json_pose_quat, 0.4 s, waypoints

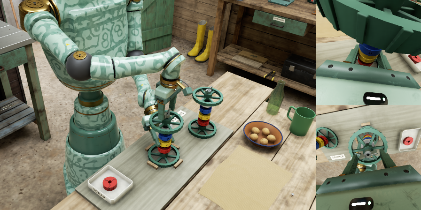R 526 -64 243, -1 -1 -100, 12 -99 1, 64. L 530 -65 98, 83 -41 -38, -44 -90 -1, 51. Base. Camera 1066 -805 939, -50 64 -59, 76 64 5
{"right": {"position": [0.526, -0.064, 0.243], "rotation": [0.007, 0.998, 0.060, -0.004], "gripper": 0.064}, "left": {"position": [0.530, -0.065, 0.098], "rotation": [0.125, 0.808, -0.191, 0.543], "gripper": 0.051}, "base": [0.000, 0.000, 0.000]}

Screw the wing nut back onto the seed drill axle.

{"right": {"position": [0.516, -0.084, 0.250], "rotation": [0.007, 0.997, 0.083, -0.003]}, "left": {"position": [0.529, -0.064, 0.097], "rotation": [0.124, 0.808, -0.192, 0.543], "gripper": 0.041}}
